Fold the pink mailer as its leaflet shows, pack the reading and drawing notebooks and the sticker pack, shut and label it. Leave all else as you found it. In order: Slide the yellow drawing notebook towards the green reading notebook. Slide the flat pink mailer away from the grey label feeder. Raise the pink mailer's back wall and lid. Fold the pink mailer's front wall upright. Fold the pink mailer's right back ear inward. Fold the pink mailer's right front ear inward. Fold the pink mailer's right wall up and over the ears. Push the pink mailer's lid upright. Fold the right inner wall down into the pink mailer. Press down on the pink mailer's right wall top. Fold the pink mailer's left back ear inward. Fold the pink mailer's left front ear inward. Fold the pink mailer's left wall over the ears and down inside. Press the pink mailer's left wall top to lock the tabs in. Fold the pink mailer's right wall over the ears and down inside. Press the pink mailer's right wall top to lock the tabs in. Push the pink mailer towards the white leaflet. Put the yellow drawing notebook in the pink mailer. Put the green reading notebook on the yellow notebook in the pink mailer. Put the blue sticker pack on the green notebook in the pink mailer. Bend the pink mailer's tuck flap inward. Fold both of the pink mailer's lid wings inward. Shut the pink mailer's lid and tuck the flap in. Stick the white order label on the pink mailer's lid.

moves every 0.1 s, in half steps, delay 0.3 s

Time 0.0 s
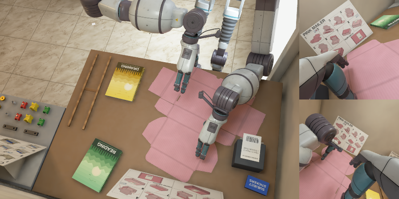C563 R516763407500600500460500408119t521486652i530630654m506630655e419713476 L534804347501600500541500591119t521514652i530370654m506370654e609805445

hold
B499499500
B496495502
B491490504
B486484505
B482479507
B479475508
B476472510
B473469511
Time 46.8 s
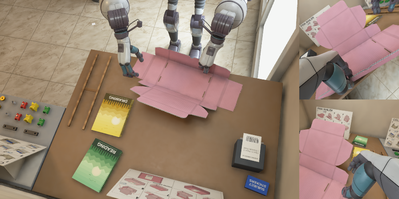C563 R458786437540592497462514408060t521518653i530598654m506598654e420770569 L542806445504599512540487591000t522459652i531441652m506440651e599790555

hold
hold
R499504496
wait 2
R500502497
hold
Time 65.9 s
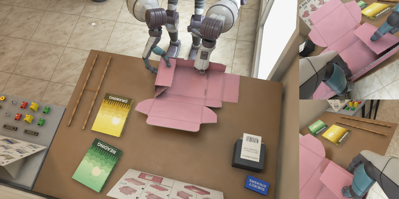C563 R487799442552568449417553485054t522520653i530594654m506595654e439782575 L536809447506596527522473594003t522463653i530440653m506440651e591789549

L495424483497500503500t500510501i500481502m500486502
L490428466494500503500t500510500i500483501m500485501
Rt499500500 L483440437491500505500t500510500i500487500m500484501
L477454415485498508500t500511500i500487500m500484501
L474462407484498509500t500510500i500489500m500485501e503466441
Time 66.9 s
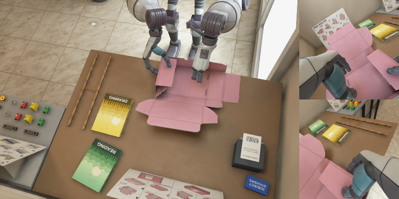C563 R487799442553568449417553485056t523518653i530595654m506595655e439782575 L529782423499599513523487597062t521486653i530403654m506403654e587778527

L476460405481498509500t500497500
Rt498501500i500503501m500502500 L473460405480498510500
Rt498500500m500503500 L473462405480498510500e502456452
Ri500503500 L473466405481498509500e505450449
L473476403485498508500
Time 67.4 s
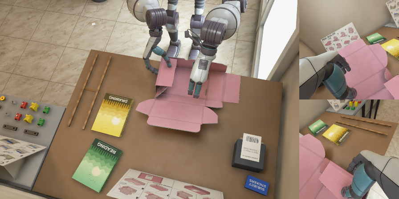C563 R487799442553568449417553485057t523518653i530595654m506595655e439782575 L523770398490599498522505598061t522483653i530403654m506402654e580768515

Rt497501500 L465488399488498508500
L459504399e474428445
L458516403e473420444
Rt497501499 L471532421e465436459
Rt497502499 L478548447e463462480
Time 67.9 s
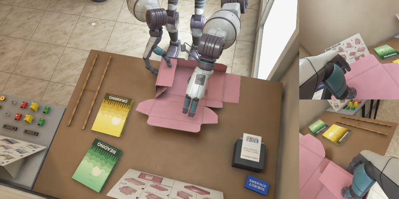C563 R487799442552568449417553485060t522517653i530598654m506598655e439782575 L515762371483597485519519596060t522482653i530403654m506402654e575754501

L487560474e479492498
L497556497e497516511
L507526523497500500500e517538522
L511484542e533544527
Rt497503500 L512462551e546536523
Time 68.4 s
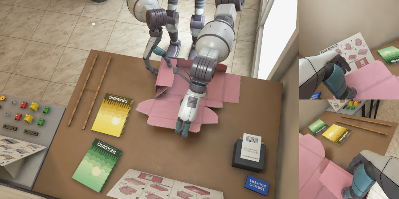C563 R487800442553568449417553485061t522517653i530598654m506598655e439782575 L507770353482597484519520596060t522482653i530402654m506402654e566739491

Rt498503500 L512464554i500500501e543532520
L512464551e536528519
L508464550
Rt499502500 L509462549i500501500
L509464551
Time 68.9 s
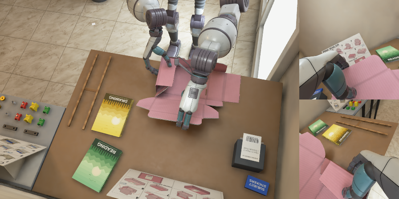C563 R487799442553568449417553485060t520517653i530598654m506598655e439782575 L509768363482597482519522596060t522482653i530402654m506402654e575748497

L512468554
Rt500503500 L513470556
L513472556i500501500
Rt501503500 L512472557
L512476557
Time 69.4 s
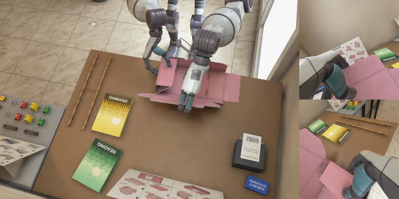C563 R487800442553568449417553485060t520517653i530598654m506598655e439782575 L512757377482597482519522596061t522482653i530401655m506402654e582755502

L513480559
L511484560
L513486561
L513488561i500501499
L513490561
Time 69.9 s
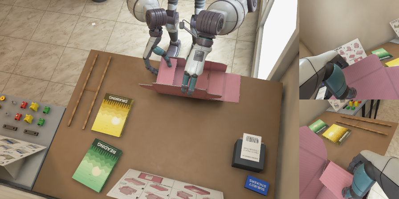C563 R487800442553568449417553485060t521518653i530598654m506598655e439782575 L515750393482597482519522596060t522482653i530401655m506402654e588761508

L513494561
Rt501503500 L514498563
L514498563
R500498500 L512498557i500500501
R496480504 L506500527
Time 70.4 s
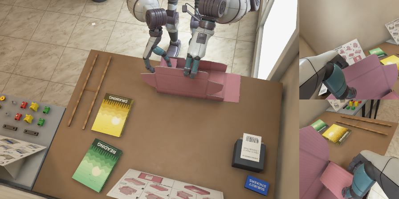C563 R487800442553568449417553485060t521518653i530598654m506598655e439782575 L518747410482597482519522596060t522482653i530402654m506402654e594767515

R491466505 L497500494
R493474504t500501500 L494500478
L494502478
Rt499499500 L498502486
Rt499499500
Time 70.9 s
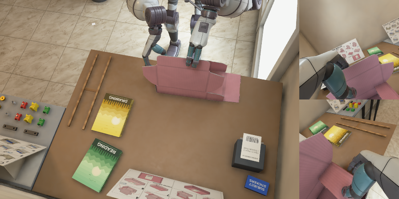C563 R487795443552568449417553485058t522520653i530598654m506598655e439782575 L520746420482597482519521596060t522482653i530402655m506402654e597770519

hold
Rt498499500
Rt498498500
R501502499
R504514496501504507500
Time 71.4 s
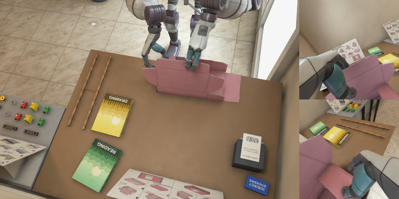C563 R486794443553568449417553485058t522519653i530598654m506598655e438782575 L520746417482597483519521596060t522482653i530402655m506402654e596769517

R507528493502508514500e513498485
R509536492503510519500e518498481
R508534490505510517500e521498481
R506524495502508511500t500503500e516498488
hold
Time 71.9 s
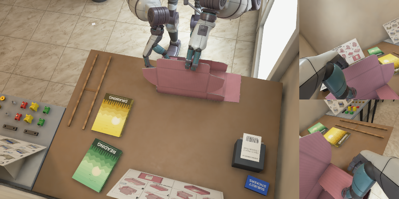C563 R487798442546572448413548489062t521515653i530598654m506598655e440782573 L520746417482597483519521596060t522482653i530402655m506402654e596769517

Rt500504500
hold
R500502497500500500500
R500488503499496493500t500505499 L507502502
R498472507498492486500 L514502503
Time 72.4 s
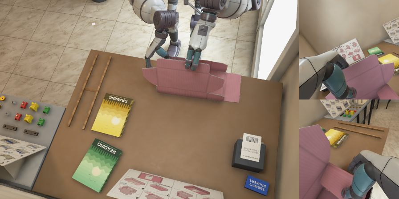C563 R487802441539575447410543493062t521516653i530598654m506598655e442781571 L520746417482597483519521596060t522482653i530402655m506402654e596769518

R497462511496490484500 L511500503
R497460511496490484500t499502500
R500476508t499500500
Rt499500501
R501500499t499499501
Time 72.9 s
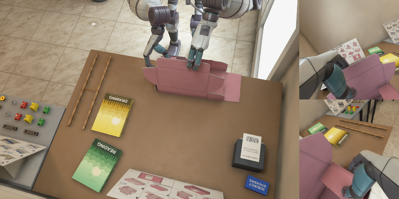C563 R488795443549570449415551487057t522520652i530598654m506598655e440782573 L522746418482597483519521596060t522482653i530402655m506402654e598769518

Rt499498501
hold
Rt499498500
hold
R500504500
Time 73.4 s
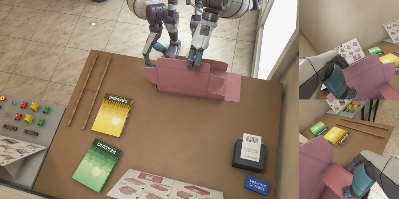C563 R488793444552569449416553486058t521519654i530598654m506598655e439782574 L522746418482597483519521596060t522482653i530402655m506402654e598769518

R503512497501502504500
R507522496502506509500e506500492
R509528495502506511500
R507530493502506511500t501501499
R507528493502508511500
R507526493502508511500
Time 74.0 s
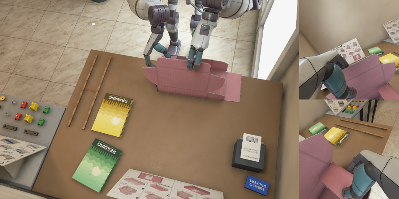C563 R488796443548571449414550488062t520516654i530598654m506598655e440782573 L522746418482597483519521596060t522482653i530402655m506402654e598769518

R504518496501504510500t501503500
Rt500504500
hold
R499506499t500504500 Li500500499
R500506500501502501500t500504501
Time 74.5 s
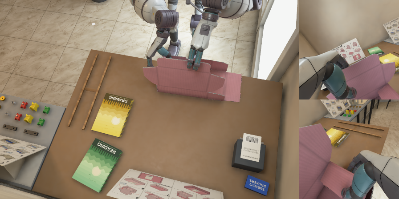C563 R489802442540575447410543493062t522516653i530598654m506598655e444782571 L522746418482597483519521596060t522482653i530402655m506402654e598769518

R503510503502506509500
R507514507504510516500t499505501
R505510506504508513500
hold
hold
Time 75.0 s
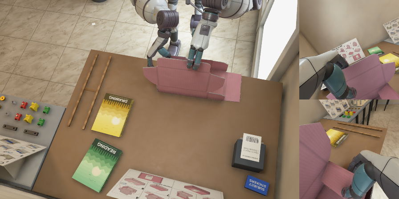C563 R490803442535577447408539496060t522518653i530598654m506598655e445782571 L521746418482597483519521596060t522482653i530402654m506402654e598770518

Rt498500499
Rt498501499i500498500m500497499
R503504500t499500499i500495500m500494499 L503500500
R506504500500500503500t499500500
Ri500495500m500495500
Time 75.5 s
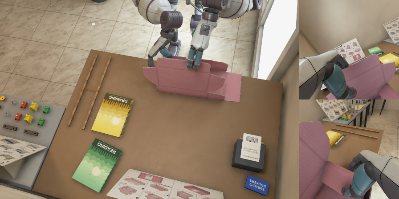C563 R490803443531579447407536498058t522519654i530598654m506598655e447782569 L522746418482597483519521596060t522482653i530402654m506402654e598770518

R503506500501502504500i500495500m500501500 Li500500501
R506512503504510516500t499500500m500501500e514494482
R508516506506516527500t499501500i500501500m500499500
R510516505507518531500t499507500i500498500m500497500 Li500501500
R507516505508518533500
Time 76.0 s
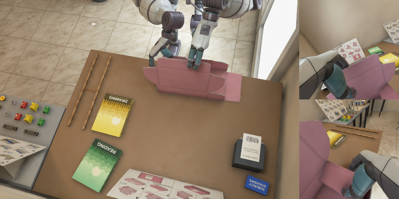C563 R490804443528580447406533500054t522518653i530591655m506593654e447782569 L522746418482597483519521596060t522482653i530401655m506401654e598770518

R505512506507518531500i500496500m500498500
R504510504507518531500t499505499i500496499m500497499 L500500500
R501508504507516529500t499505499i500496499m500496499e531482466
R500508503506516524500m500497500
R499506501505514523500t499503500i500497500e540494482
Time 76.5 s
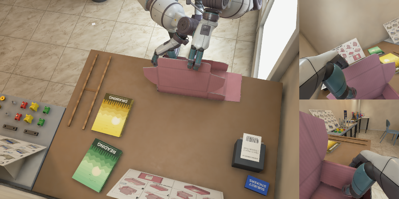C563 R491807445496586450402506517045t523524653i530588655m506591654e456779561 L522746418482597483519521596060t522482653i530402655m506401654e598770518

R500508503506512522500t499503500m500498500e565508500
R499506501505510520500t499503500i500498500m500498500e572514510
R500504503504510516500t499503500i500498500m500497500e563510510
R500504503501506510500t499503500i500497500
Rt499504500i500496500m500498500
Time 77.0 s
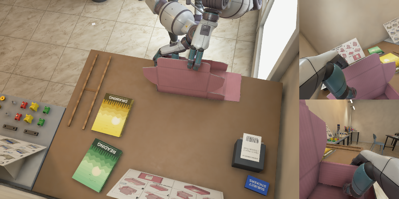C563 R490809446472585456406484529037t523528653i530584654m506586654e467777556 L522746418482597483519521596060t522482653i530402655m506402654e598770518

Rt500505499i500495499m500497499
Rt500506499i500495499m500496500
Rt500507499i500494499
Rt500508499i500494499m500497500
Rt500509498i500493499m500496499
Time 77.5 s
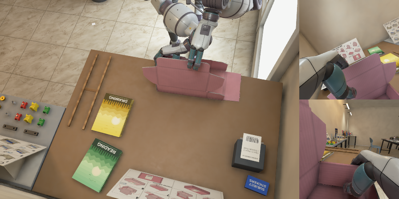C563 R489809446465584458408478532031t522531653i530582654m506583654e475779557 L522746418482597483519521596060t522482653i530402655m506401654e598769518

Rt501509498i499492499m500495499
Rt501509498i499492498m500495499
Rt501510498i500492498
Rt501512498i500492498m500496499
Rt501513497i500491498m500495499
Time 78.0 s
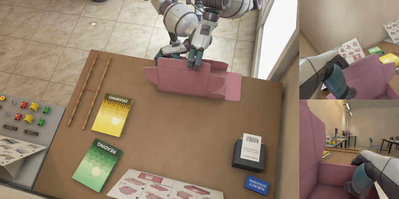C563 R489809446465584458408478532023t522536652i530578654m506579654e475779557 L522746418482597483519521596060t522482653i530402655m506401654e598769518

Rt501514496i500490497
Rt501515496i500488497m500493498
hold
hold
Rt502518495i499489496
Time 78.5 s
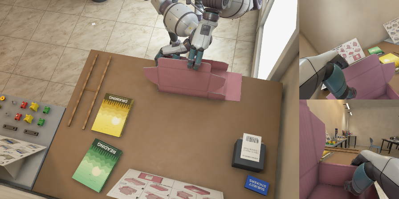C563 R489809446465584458408478532020t522537652i530577654m506578654e475779557 L522746418482597483519521596060t522482653i530402655m506401654e598769518

Rt502516496i499490497
Rt501514496i499492497
Rt501514496i500491497m500496499
Ri500491497m500495499
hold
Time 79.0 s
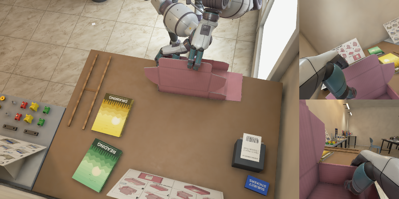C563 R489809446465584458408478532014t522540652i530574653m506575653e475779557 L522746418482597483519521596060t522482653i530402655m506401654e598770518

hold
Rt502515496i500491498
hold
hold
Rt502515496i499490497m501495499
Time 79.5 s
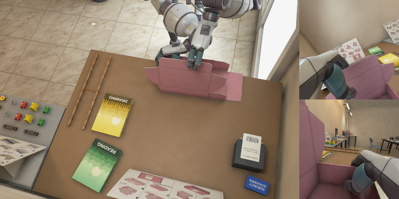C563 R489809446465584458408478532013t522540652i530573653m506573653e475779557 L522746418482597483519521596060t522482653i530402655m506401654e598769518

hold
hold
Rt502516495i500490497m500495499
hold
Rt501509497i500495498m500498499
